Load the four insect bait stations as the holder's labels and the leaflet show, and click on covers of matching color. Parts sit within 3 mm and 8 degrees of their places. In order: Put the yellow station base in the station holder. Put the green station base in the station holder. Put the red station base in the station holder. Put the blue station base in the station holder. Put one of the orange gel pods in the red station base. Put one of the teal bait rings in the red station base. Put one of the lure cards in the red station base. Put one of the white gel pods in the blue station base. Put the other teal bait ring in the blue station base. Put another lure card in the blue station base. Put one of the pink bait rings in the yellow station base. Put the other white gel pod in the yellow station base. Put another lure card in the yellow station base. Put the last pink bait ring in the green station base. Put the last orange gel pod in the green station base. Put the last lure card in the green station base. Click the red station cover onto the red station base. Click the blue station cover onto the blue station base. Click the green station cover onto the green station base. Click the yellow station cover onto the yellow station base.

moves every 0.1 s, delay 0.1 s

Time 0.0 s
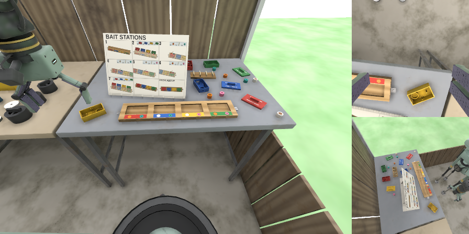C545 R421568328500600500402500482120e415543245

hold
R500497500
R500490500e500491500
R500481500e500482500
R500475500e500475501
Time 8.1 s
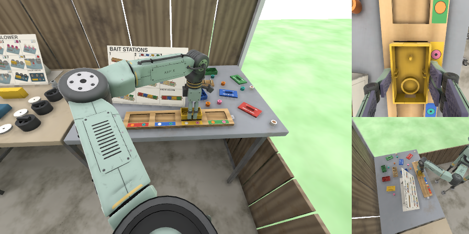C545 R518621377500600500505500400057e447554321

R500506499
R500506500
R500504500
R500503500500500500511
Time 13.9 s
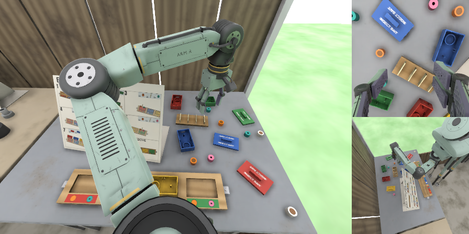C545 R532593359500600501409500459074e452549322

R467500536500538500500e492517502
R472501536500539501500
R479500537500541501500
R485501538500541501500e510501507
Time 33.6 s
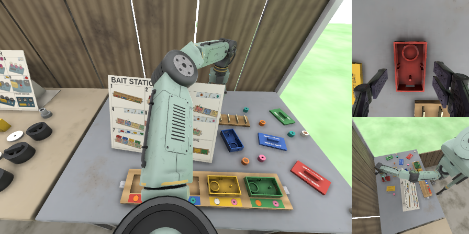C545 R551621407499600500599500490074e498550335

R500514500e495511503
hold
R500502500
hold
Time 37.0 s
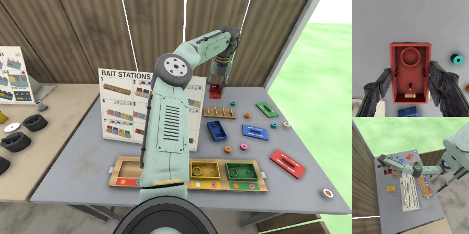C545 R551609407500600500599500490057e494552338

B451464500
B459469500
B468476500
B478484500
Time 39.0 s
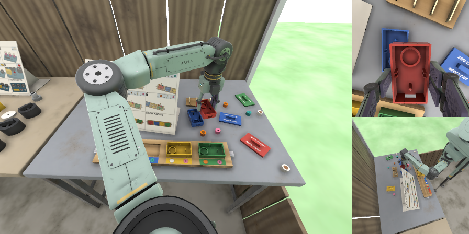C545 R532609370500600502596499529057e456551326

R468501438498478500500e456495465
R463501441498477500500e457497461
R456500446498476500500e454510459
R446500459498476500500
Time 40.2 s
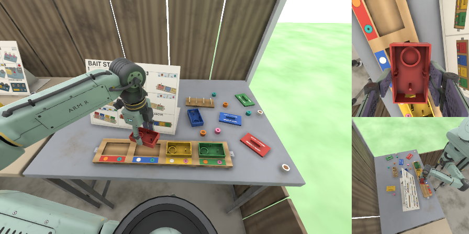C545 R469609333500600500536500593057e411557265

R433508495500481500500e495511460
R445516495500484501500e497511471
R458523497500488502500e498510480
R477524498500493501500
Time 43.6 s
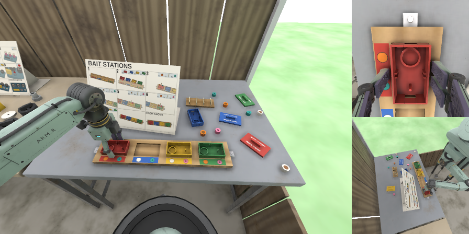C545 R437624330500600500503500600069e407567245

R503473500500497500506e503484501
R519464504500490500500e505474510
R538466507500482500500e507469520
R554476511500476500500e508470530
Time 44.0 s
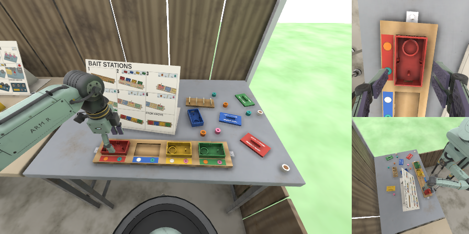C545 R442614332500600500494500600075e408561247

R561487512500474499500e510472536
R566495512500472499500e509486546
R566499511500470499500e510495551
R566500510500469499500e512502556
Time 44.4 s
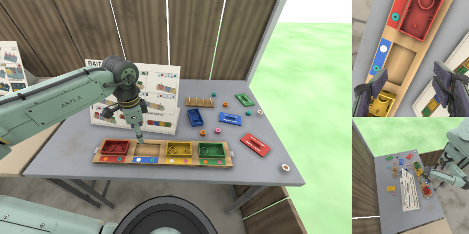C545 R464608336499600500462500593074e412551262

R566500509500469499500e516502558
R566500508500469499500e521501558
R565500508500468499500e527502558
R565500511500468499500e533504559
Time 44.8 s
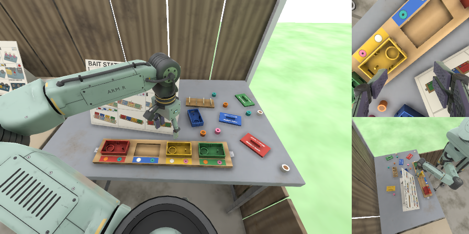C545 R494609340500600500423500563074e419551285

R564500517501468499500e539505558
R555500529501470499500
R547500543500470499500e543504547
R532502554500472499500e538512540
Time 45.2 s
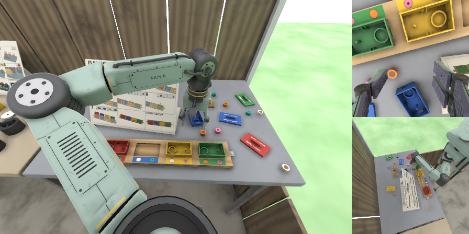C545 R517608347500600500404500529074e435551309

R521506560501473499500
R504511553501478500500
R492513543501482500500
R490517528501488500500
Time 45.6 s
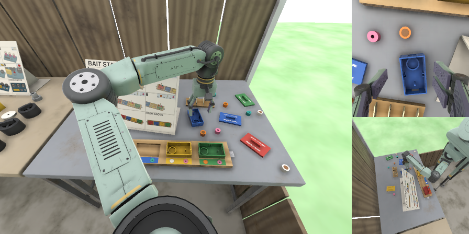C545 R526611370500600499401500490074e449555323

R493517513501494500500e498507501
R497512504501498500500e497503499
R497504501501499500500e497499498
hold
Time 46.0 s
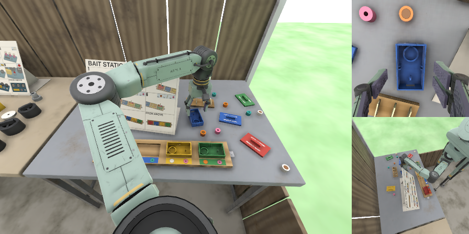C545 R524617376500600499402500481075e450558324

hold
R499508502
R499516504500501500500
R499521504
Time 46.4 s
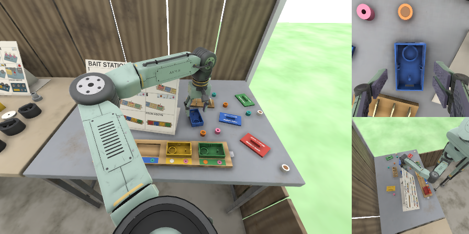C545 R524619376500600500402500481074e450558324

R500521502
R500517500
R500511500501501500500
R500505500
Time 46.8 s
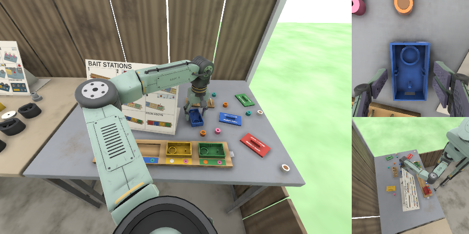C545 R523626377500600500402500482075e449563325

R500502500
hold
R500500500500500500479
hold
hold
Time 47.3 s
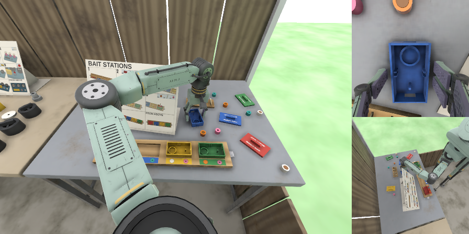C545 R523627377500600500402500483073e449564325

hold
hold
hold
hold
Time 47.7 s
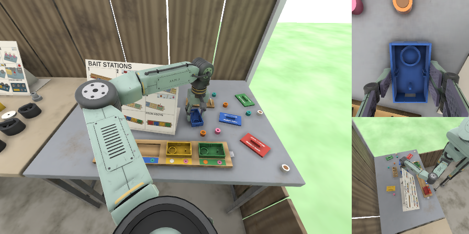C545 R523627377500600500402500483057e449564325

R500500500500500500495
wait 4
R500487500e501491498
R500473497500503500500e501484496
R503460484500513500500e497480492
R505458468500524500500e492482489
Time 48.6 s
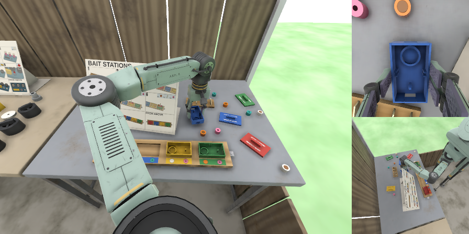C545 R524620376500600501401500486057e449560325

R499468453500532500500e482488483
R489482443499536500500e473497478
R477493440499539500500e464506472
R467498445499540500500e460514468
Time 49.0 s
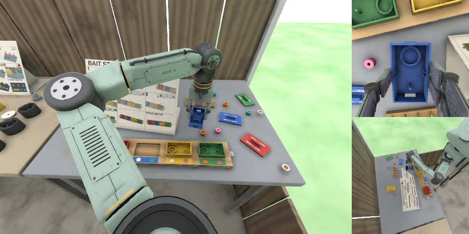C545 R523609359500600501403500525057e442555318

R455501453498541501500e456521462
R447501463498541501500e456522455
R440501472499541501500e458512444
R437502479499540501500e463503437
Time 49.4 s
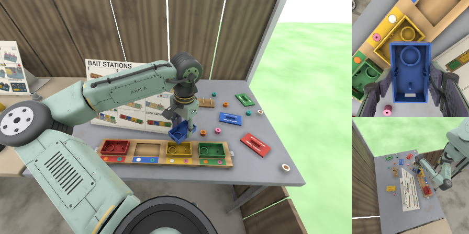C545 R506608340501600501432500574057e425562302

R435506482499538501500e468507435
R439510484499535500500e476505436
R449516487500530500500e482510445
R462522490500523501500e488517462
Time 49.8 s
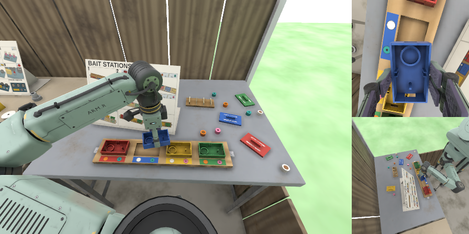C545 R478611331501600500485500599057e411565275

R479524495500514501500
R492520499500507501500
R499512500
hold
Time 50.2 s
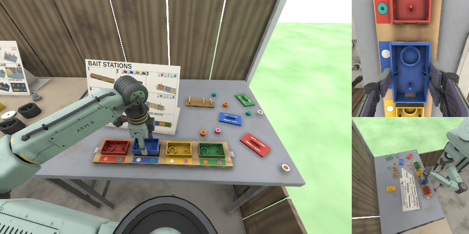C545 R470620329500600500503500600057e408572265

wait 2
R500501500
R501503500
R501505500
R501505500
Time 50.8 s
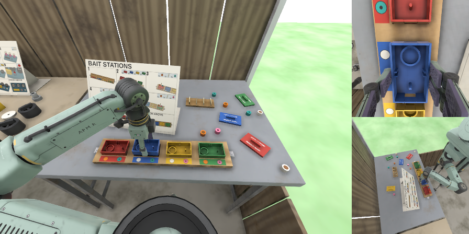C545 R470621329500600500503500600057e408573265

R500505500
R500506500
R500506500
R500504500
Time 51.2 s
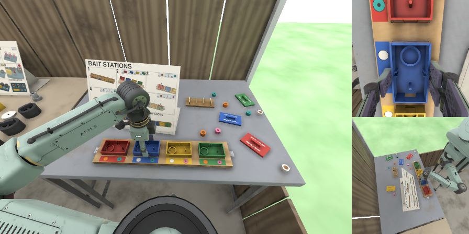C545 R470623329500600500503500600057e407574265

R500502500500500500511
hold
hold
hold
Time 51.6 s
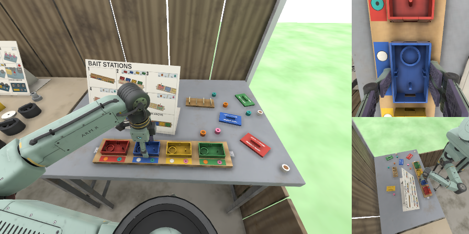C545 R470625329500600500503500600061e407575265

hold
hold
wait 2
R500489500
R502476501500500500472e502486503
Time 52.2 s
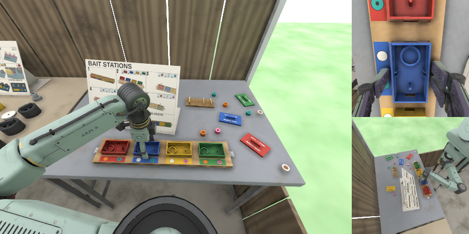C545 R470625329500600500503500600069e407575265

R514467505e506477516
R529465510e511472531
R544473516e518472547
R552485519e523478554
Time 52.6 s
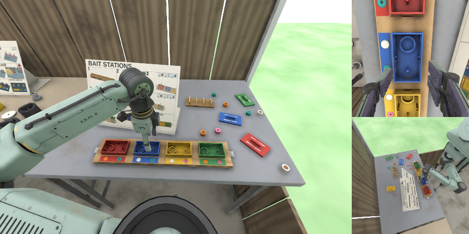C545 R476613331500600500503500600054e410567272

R557494521e528483558
R558498521e532486556
R558500521e536487553
R559502521e540489551
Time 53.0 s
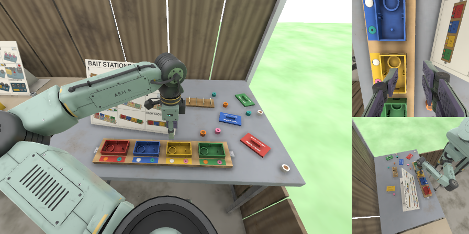C545 R498608339500600500503500600040e421558294

R557503520e542492546
R555506520e542494541
R547510517
R536514513
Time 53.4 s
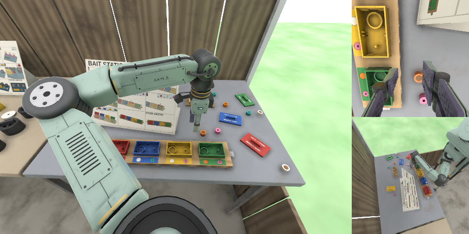C545 R522610348499600499503501600040e438554314

R520516508501499499500
R509517504
R501511501
R500504500
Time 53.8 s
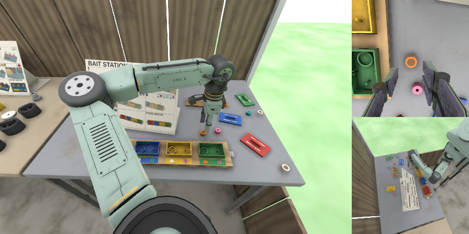C545 R532616351500600500502500600040e447557322

hold
hold
R500508501
R501515501
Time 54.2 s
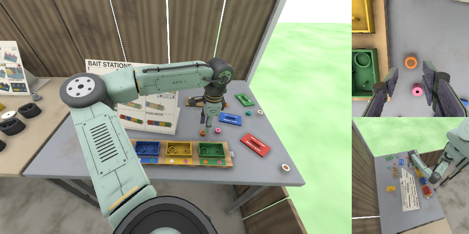C545 R532617352500600500503500600041e446557322

R501520501e501507503
R501519501e501505502
R500514500
R500510500
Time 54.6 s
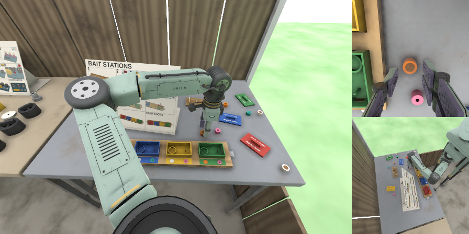C545 R532624352500600500503500600041e447560323

R500505500
hold
hold
R500500500500500500480
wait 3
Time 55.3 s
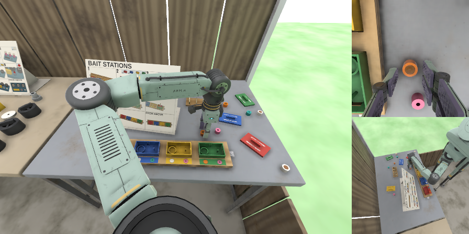C545 R532626352500600500503500600041e447561323

hold
hold
hold
hold
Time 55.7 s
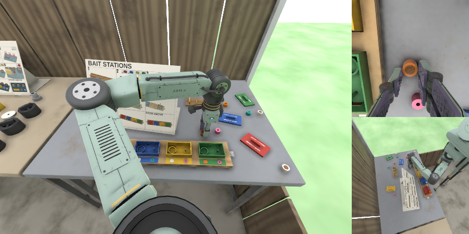C545 R532626352500600500503500600024e447561323

hold
hold
R500500500500500500496
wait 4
R500487500
R497473499
R483461495e487482485
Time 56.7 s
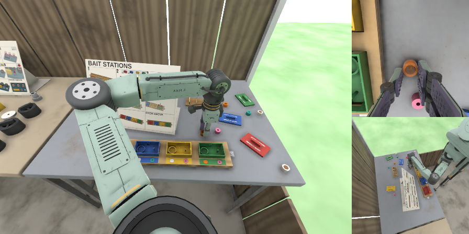C545 R532625352500600500503500600024e447561323

R466461489e473483473
R450471484e461491462
R440484481e454501454
R434494482e453508449
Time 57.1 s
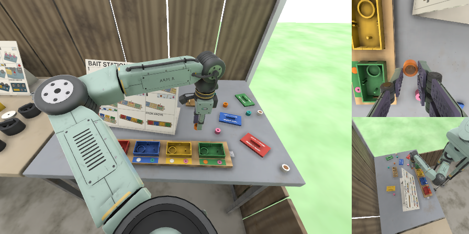C545 R520610348501600501503499600024e437555313

R434499484e458512448
R432501487e462514445
R431501488e467516444
R433501489e474515446
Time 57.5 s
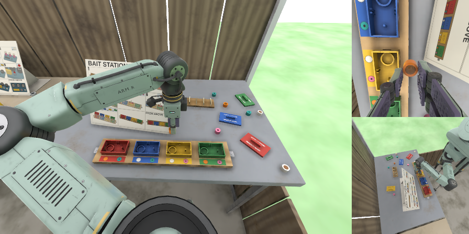C545 R493608341501600501502499600024e419559291

R432501489e480504442
R432501489e486496441
R433500488e490500446
R433502488e493509454
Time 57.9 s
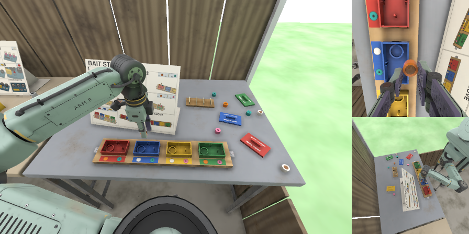C545 R469609337501600500503500600024e410562267

R434504488e496504454
R444507489e501494463
R454510491e501498472
R472515495e500504485
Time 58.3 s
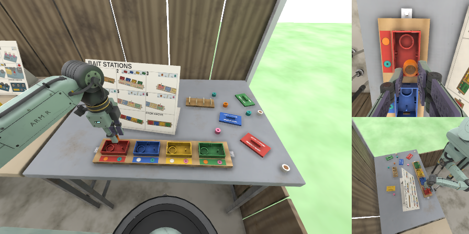C545 R440610332501600500503500600024e408564248

R488517498
R498512500
hold
hold
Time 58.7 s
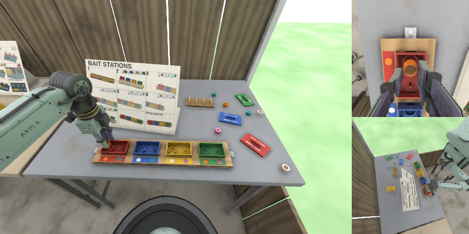C545 R432616330500600500503500600024e408566244

hold
R500501500
R501503500
R501505500
R501505500500501500500
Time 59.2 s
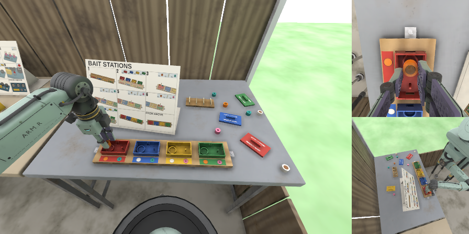C545 R433617331500600500503500600024e408566244

R500505500
R500506500
R500506500
R500506500
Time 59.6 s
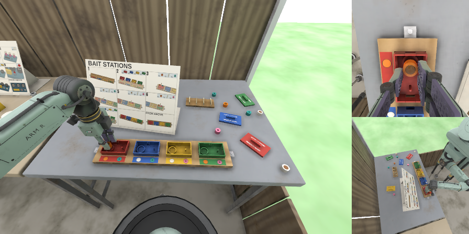C545 R433619331500600500503500600024e407568244

R500506500
R500506500
R500504500
R500502500
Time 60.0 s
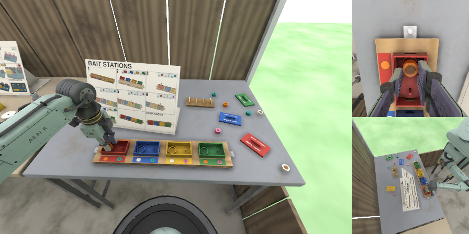C545 R433621331500600500503500600024e407569244

R500501500
R500501500500500500510
R500501500500500500503
hold
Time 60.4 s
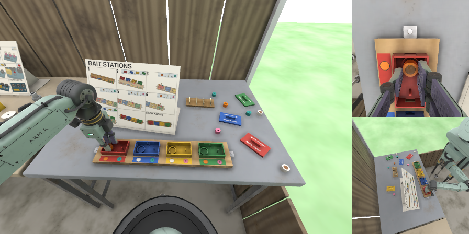C545 R433622331500600500503500600025e407569244

hold
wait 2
R500486500
R504473501500500500512e502485502
R522468503e503479511
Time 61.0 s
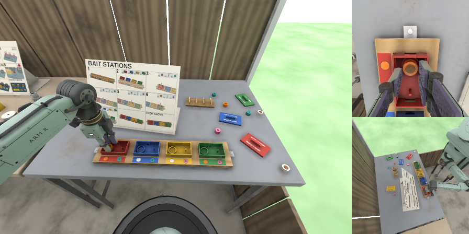C545 R433620331500600500503500600027e407569244

R543472507e504477523
R559482510e505479534
R564492510e506483539
R566498510e508485544
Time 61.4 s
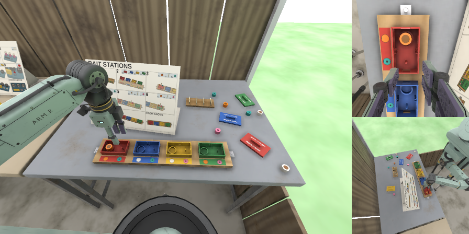C545 R444610333500600500503500600039e409560252

R568499510e511485548
R567500510e515486551
R568500510e520485554
R566500510e523492556
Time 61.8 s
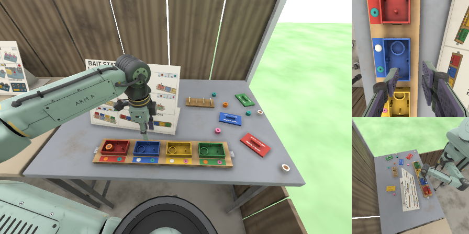C545 R475608337499600500503500600039e413553272

R568500511e527502562
R565500514
R563500519
R563500524
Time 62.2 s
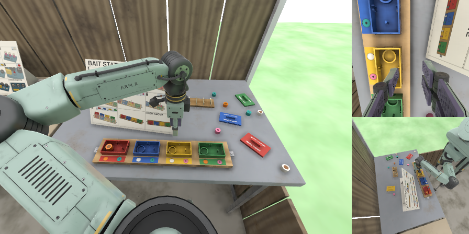C545 R502608342500600500503500600039e425551296

R563500529e548510556
R560500531e550511550
R560501531e554506543
R560500530e556500535
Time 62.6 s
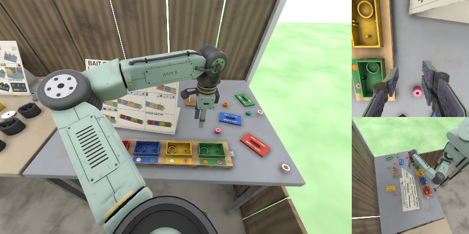C545 R524608351500600499503501600039e444553319

R561500531e559502531
R561500531e560503526
R560501530e562504521
R560500529e564505516
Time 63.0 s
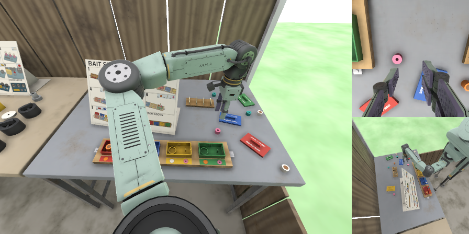C545 R553608365500600499503501600039e469554332

R560501530e566507512
R560502529e568509507
R559505529e571511502
R551510525e564513497
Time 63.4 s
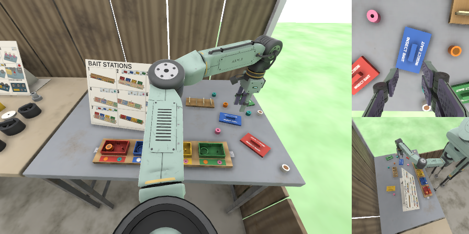C545 R577609377500600499503501600039e497557337

R540514521e552513494
R524517514
R511517507
R502513503
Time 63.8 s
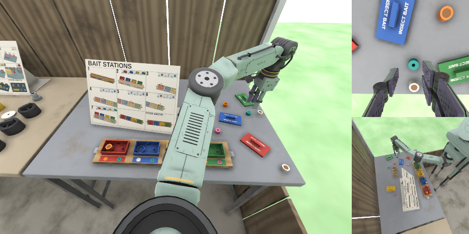C545 R595613384500600499503501600039e520562335

R499505502
hold
hold
R497508501
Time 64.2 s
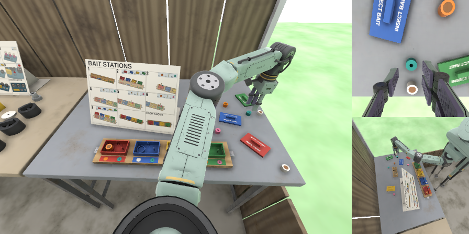C545 R595617385500600500503500600039e520563336

R495515502
R495520502
R498519501
R500516500
